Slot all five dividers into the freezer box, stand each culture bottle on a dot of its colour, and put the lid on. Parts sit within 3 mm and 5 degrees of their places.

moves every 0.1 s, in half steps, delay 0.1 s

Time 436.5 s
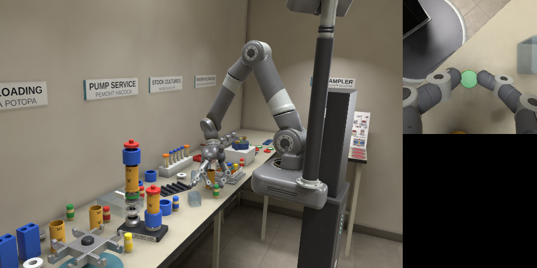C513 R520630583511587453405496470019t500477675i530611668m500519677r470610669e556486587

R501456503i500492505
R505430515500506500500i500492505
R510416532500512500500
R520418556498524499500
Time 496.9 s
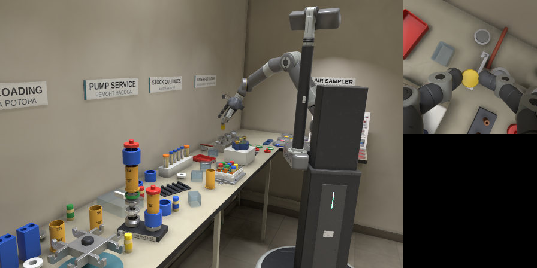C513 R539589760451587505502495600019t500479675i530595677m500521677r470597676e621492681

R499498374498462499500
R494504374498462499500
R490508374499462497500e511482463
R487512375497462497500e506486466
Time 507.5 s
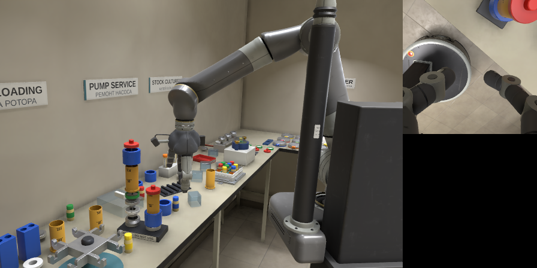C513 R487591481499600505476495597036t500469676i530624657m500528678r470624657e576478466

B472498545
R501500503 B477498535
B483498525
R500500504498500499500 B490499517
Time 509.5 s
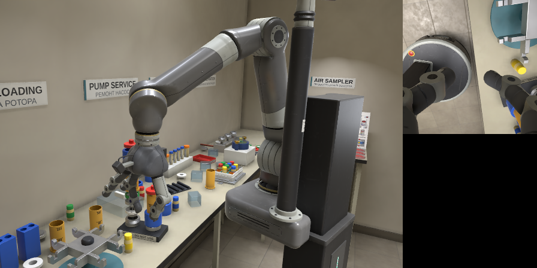C513 R466591437497600502420496560036t500469676i530624657m500528678r470624657e544478482

R502498501
hold
R499500502
hold
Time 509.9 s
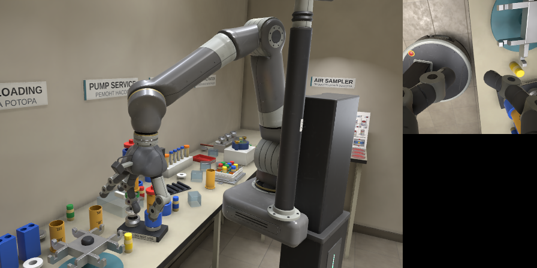C513 R465591436497600502419496558036t500469676i530624657m500528678r470624657e542478483

hold
hold
R485506515 B500500500
R469512533500496500500
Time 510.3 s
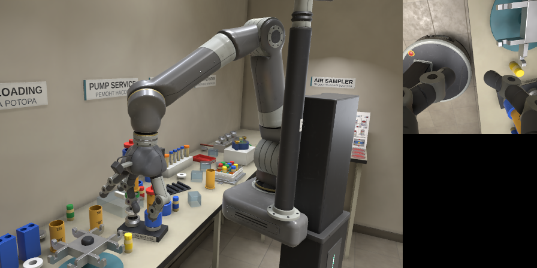C513 R465591436497600502419496558036t500469676i530624657m500528678r470624657e542478483

R449518550501488498500
R434522564503478499500
R426526573504462500500
R422526578505450498500
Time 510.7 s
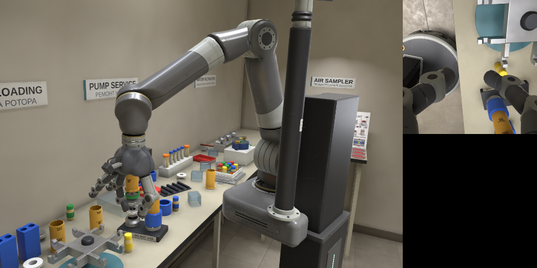C513 R454594447497600503414496550036t500469676i530624657m500528678r470624657e536480482

R418526581505442498500
R417526580506438500500
R419524579508438501500
R419522579508438501500
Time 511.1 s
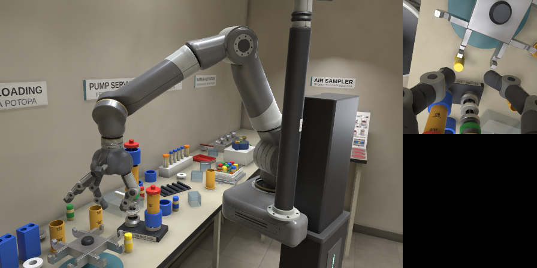C513 R436600464497600506400497509036t500469676i530624657m500528678r470624657e522485483

R419522579507438503500
R421524580507438505500
R421524580507440505500e452528527
R420524582507440505500e452532532
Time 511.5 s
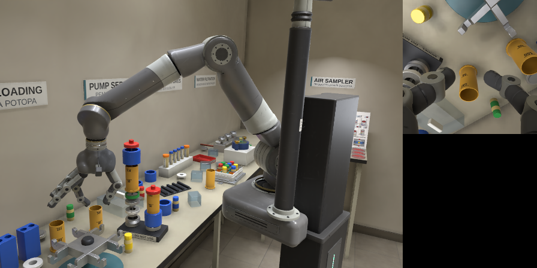C513 R418606482492599509408496462036t500469676i530624657m500528678r470624657e510492488

R423526580506438507500
R424526583506438507500
R424524583503442508500
R424526583503448508500
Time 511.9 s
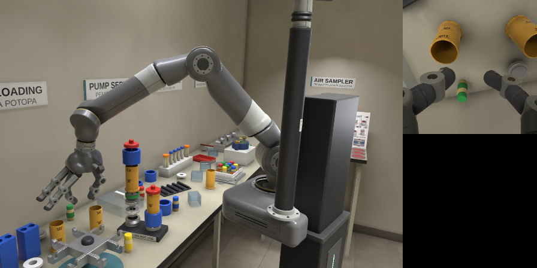C513 R400611500485599508436497424036t500469676i530624657m500529678r470624657e498500497

R432526580502460505500
R441524569500474504500
R454518552500488504500
R468510534501496503500
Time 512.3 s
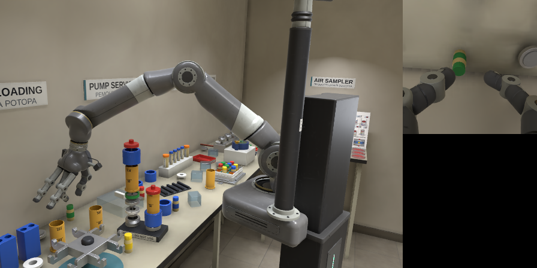C513 R384617517481598504463496407036t500469676i530624657m500528678r470624657e488511510

R485504515
hold
hold
hold
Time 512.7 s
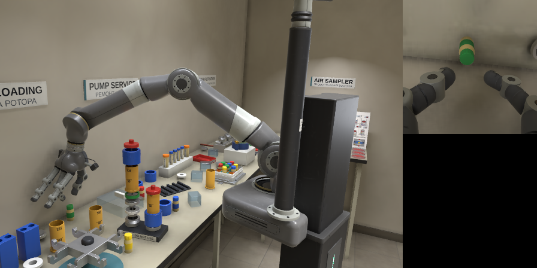C513 R380619521480598504464496407036t500469676i530624657m500528678r470624657e486515513

hold
hold
hold
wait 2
R500522500
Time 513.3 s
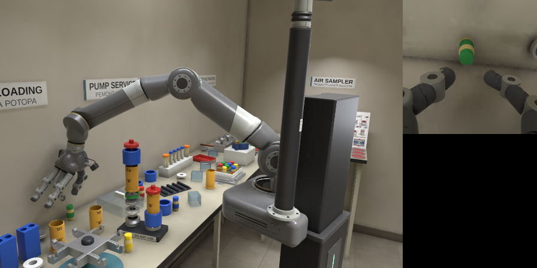C513 R380619521479598504464496407036t500469676i530624657m500528678r470624657e486515512

R500546504
R500554504
R501544503
R502524501
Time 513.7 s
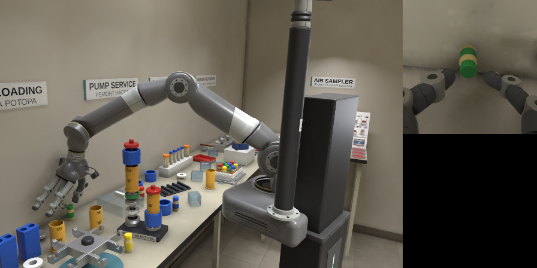C513 R380628522480598504464496407036t500469676i530624657m500528678r470624657e484518513

hold
hold
R500498500t500503500m500496500
Rt500511500m500490500
Rt500502500i500499501m500495499r500499501
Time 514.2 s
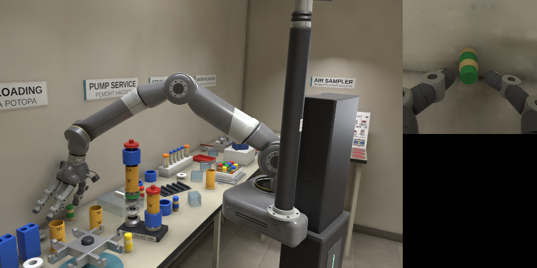C513 R380630522479598504464496407036t500469676i530624657m500528678r470624657e483519513

Rt500502500i500501500m500498500r500500499
Rt500504500m500496500
Rr500501499
hold
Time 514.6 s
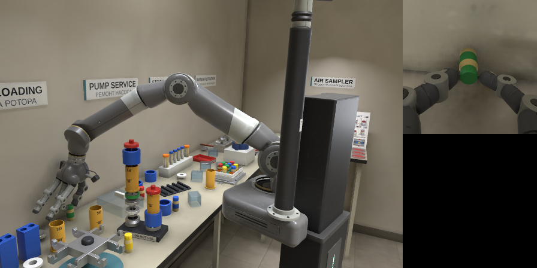C513 R380630522479598504464496407025t500474676i530625656m500522678r470623658e483519513

Rt500501500i500499501m500498499
Rt500504499i500497503m500492497r500496504
Rt500507497i500493506m500486495r500493506
Rt500509496i500492507m500485494r500493506
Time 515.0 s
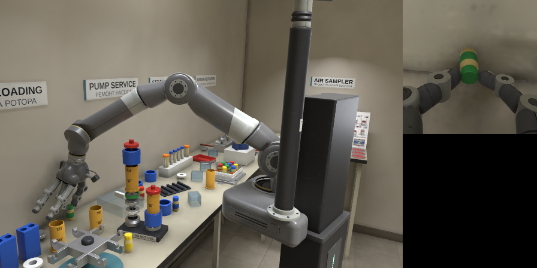C513 R380630522479598504464496407021t500476676i530625657m500520678r470625657e483519513

Rt500510497i500492507m500485495r500492506
Ri500492506r500492506
Ri500492506r500492506
Ri500493505r500492505
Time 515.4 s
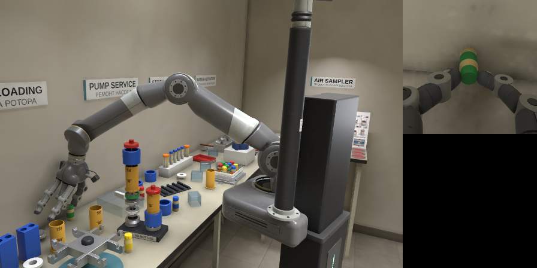C513 R380630522479598504464496407018t500477676i530615665m500519678r470615665e483519513

R500496500i500493505r500492505
R500476500i500495503m500486495r500492505
R504454502t500509497i500498501r500492505
R520440510r500492504
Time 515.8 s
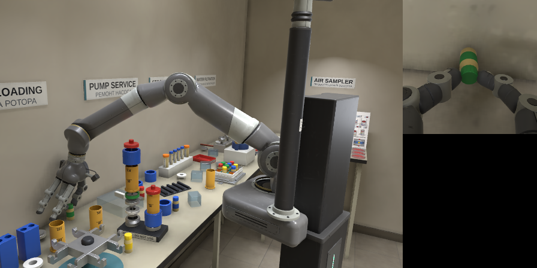C513 R380628522479598504464496407018t500477676i530607671m500519678r470606671e483518513

R538436523500502500500t500508497i500498501m500487495r500495502
R562436539500508500500i500496502r500497501
R583442550500516500500r500496502
R595452557498522499500i500496502
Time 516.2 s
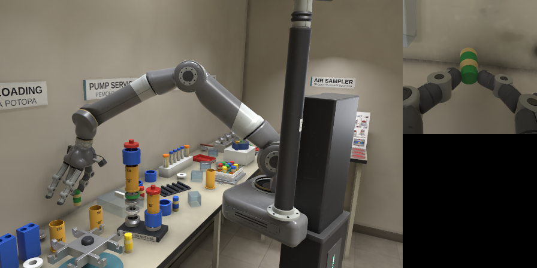C513 R388614527479598505462496408018t500477676i530605672m500519678r470598675e493507515

R599460559498528499500i500496502e571438495
R599466563501536498500t500509497i500496502m500486495
R598470561501542498500
R599476565499546497500i500497501
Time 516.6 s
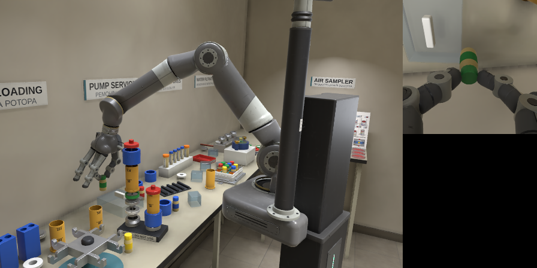C513 R409605540479597509443495418018t500477676i530600674m500519678r470595677e509493514

R599478570499546497500
R596482571499546497500i500497501
R596486571501548498500
R595490572501548498500
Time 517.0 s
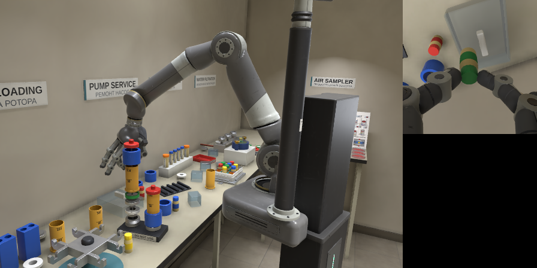C513 R431600556484598514418495442018t500477676i530597675m500519678r470595677e523485513

R595492574499546497500
R594494576499546497500
R592496575501546498500
R592498575501548498500
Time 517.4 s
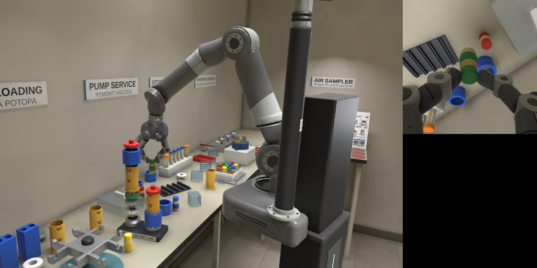C513 R452598572490598519403495475018t500477676i530596676m500519678r470595677e531481514

R593500578501548498500
R592502580501546498500
R591500577501546498500
R589502576501546498500
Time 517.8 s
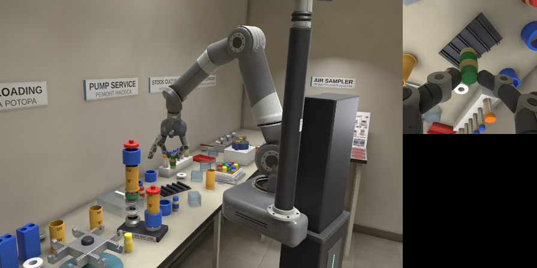C513 R473598590498598521401495512018t500477676i530596676m500519678r470595677e535480516

R589502576501546498500
R591502577500546500500
R593502578500546500500e487510527
R593502578501544498500
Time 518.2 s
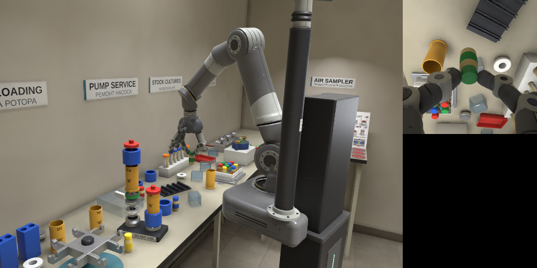C513 R493598607506598520412496546018t500477676i530596676m500519678r470595677e535481521

R589502576501544498500
R593502578503546499500
R593504578502546501500
R591506577500542500500
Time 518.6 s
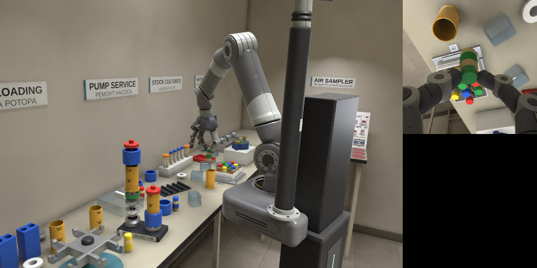C513 R514599625513598517433496574018t500477676i530596676m500519678r470595677e532485530

R593508578501538498500
R593512578501530498500
R592514575502524501500
R586522569502518501500
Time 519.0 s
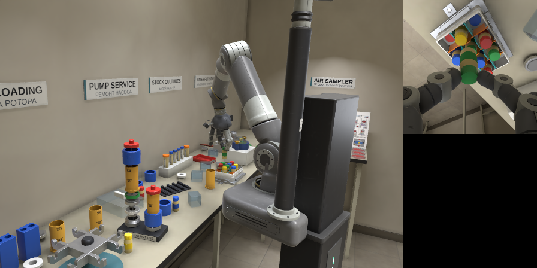C513 R535601642517598512458497591018t500477676i530596676m500519678r470595677e530492545

R575530559503510499500
R550534541503504499500
R528532522
R510518508
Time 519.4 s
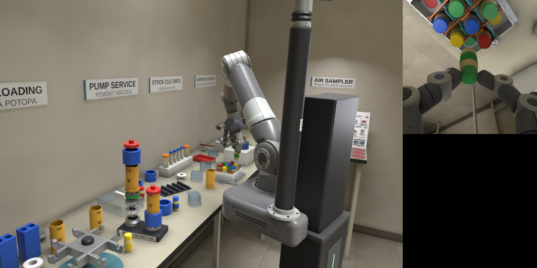C513 R551607656518598510467496594018t500477676i530596676m500519678r470595677e533500558

hold
R498500499500500500500
hold
R500500500
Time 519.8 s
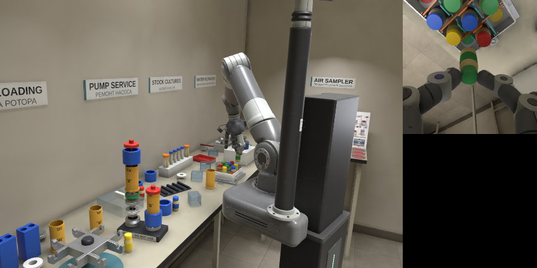C513 R552610657518598511467496594018t500477676i530596676m500519678r470595677e533502560

R501502498
R503516499
R503532499
R502544501
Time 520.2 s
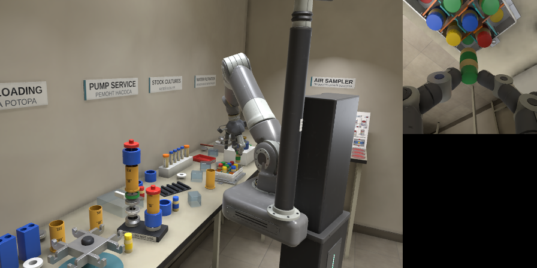C513 R552611657518598511467496594018t500477676i530596676m500519678r470595677e533502560

R500548500
R501546498
R500540500
R500530500
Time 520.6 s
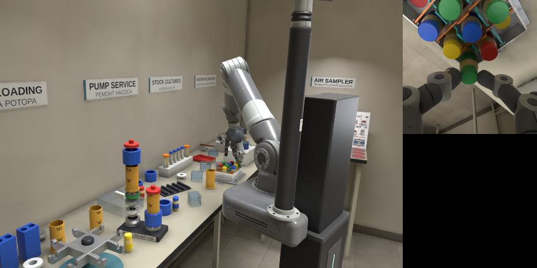C513 R553621657519598510467496594018t500477676i530596676m500519678r470595677e532506563

R500520500t500507498i500499500m500490497
R500508500t500502499m500497499
Rt500499500i500501500m500501500
Rt500498500i500501500m500502500
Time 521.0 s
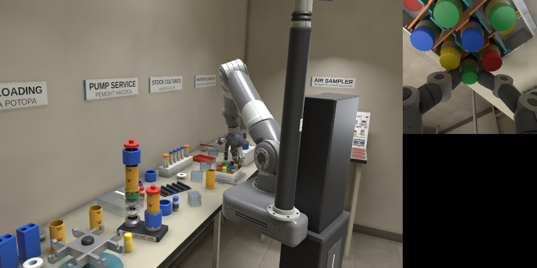C513 R553626657518598511467496594020t500477676i530595676m500520678r470595677e531508565

Rt500497500m500503500
Rt500496500m500504500
Rt500496500
Rt500498500i500512494m500503500r500512493
Ri500517490r500517491
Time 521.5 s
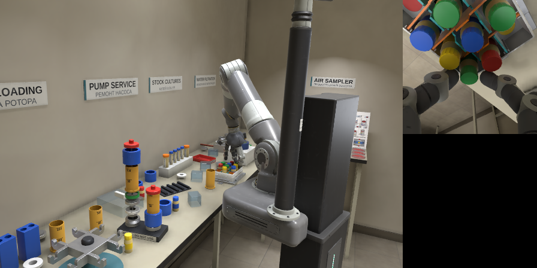C513 R552626657518598511467496594028t500473676i530596676m500524678r470595677e531508565

Ri500516490r500523486
Ri500515489r500518488
Ri500513490r500512491
Rr500507494
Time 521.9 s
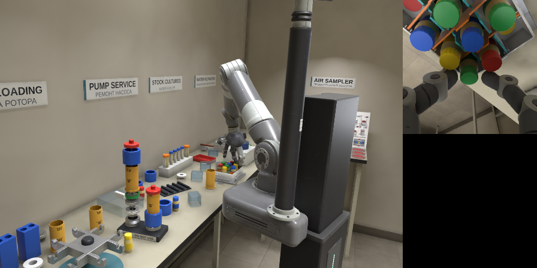C513 R552626657518598511467496594030t500472676i530614665m500525678r470617664e531508565

R501498498i500506495r500504496
R501482498r500503497
R499464497i500502498r500504496
R489462485
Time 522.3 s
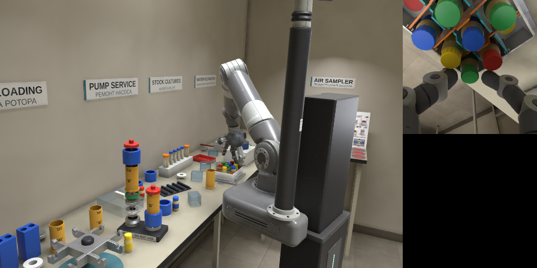C513 R553625657518598511467496594030t500472676i530623658m500525678r470621660e532507564

R477472467t500497500m500503500
R456476440499500502500
R441476419499498502500e481454431
R432476404498496504500e485452422
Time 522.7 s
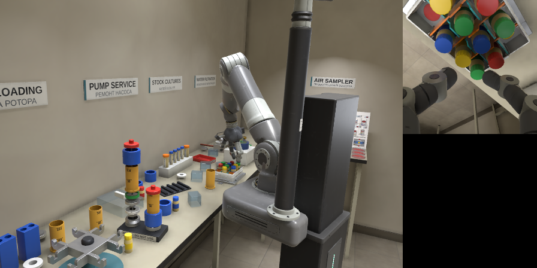C513 R547618649517598511467495594033t500471676i530624657m500527678r470621660e531500556

R430480399496496505500
R430484397496496505500
R428486398495494507500
R426488397495494507500
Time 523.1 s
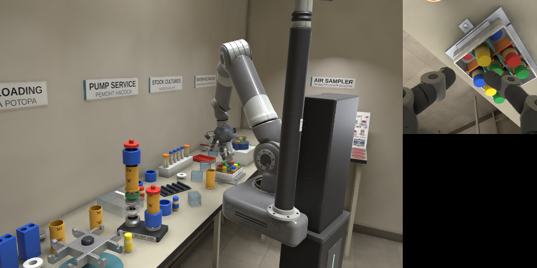C513 R532613627514598511464495593036t500469676i530624657m500528678r470621660e530489538

R428490398495494507500
R428496398495494507500
R428502398495494507500
R426508397495496507500
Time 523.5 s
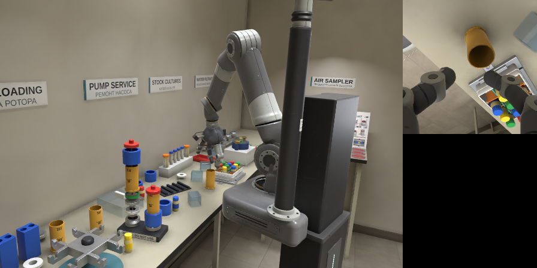C513 R516611604508599509459495591036t500469676i530624657m500528678r470621660e535482524

R428514398495496507500
R430516399495494507500
R430516399495494507500
R428514398495494507500
